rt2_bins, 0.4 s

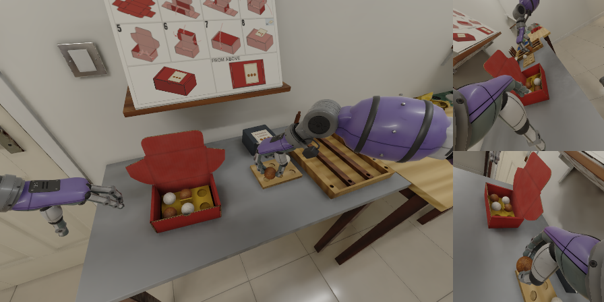R 478 -243 124, -7 -9 -99, 70 70 -11, 31, tips 15 19 124, 24 65 125, 6 65 125, -10 42 56. L 438 229 145, 2 -7 -100, -34 94 -8, 96, tips 15 12 123, 24 -106 124, 6 -106 125, -10 -40 67. Base. Head -15 42. Camera 163 -22 530, 72 -19 -67, -26 -97 0

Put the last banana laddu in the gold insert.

0 121 199 131 120 137 128 213 128 128 128 128 128 128 128 128 128 128 128 128 128 128 128 128 128 128 0 128 128 128 128 128 128 128 128 128 128 128 128 128 128 128 128 128
